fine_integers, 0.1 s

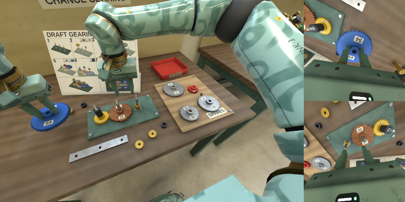R 534 -34 126, -1 -1 -100, 19 98 -1, 45. L 530 223 120, 1 -1 -100, -18 98 -1, 29. Base. Camera 218 -26 413, 62 -23 -75, -35 -94 0
53374,-3367,12606,-3057,-31186,137,4522,52963,22301,12035,-2898,31234,-90,2936,0,0,0

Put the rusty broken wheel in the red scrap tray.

53212,-294,12569,-2743,-31231,26,4522,52862,22764,7247,-2882,31248,-37,1743,5,0,-1
